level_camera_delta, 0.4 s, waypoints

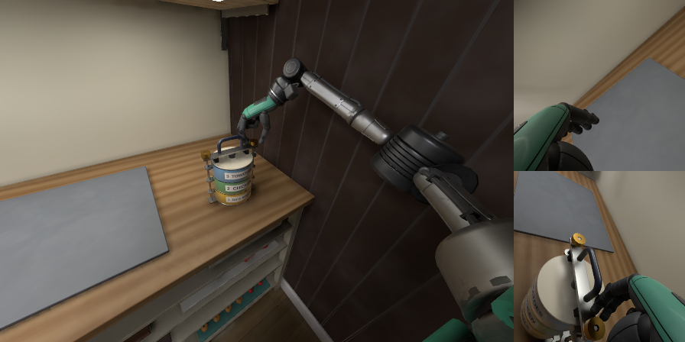R 4 261 524, 0 100 0, -100 0 7, 30, tips 15 24 124, 24 69 125, 6 69 125, -10 40 66, -21 40 59. L -437 147 116, 0 100 0, 52 0 -85, 96, tips 15 12 123, 21 -106 124, 4 -106 125, -13 -107 122, -28 -104 102. Base. Camera 460, 3 59 81, 100 -5 0

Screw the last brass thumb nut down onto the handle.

R500500500500505500491t500505500i500496500m500495500r500500500l500500500 L500500500500500500500 B500500500
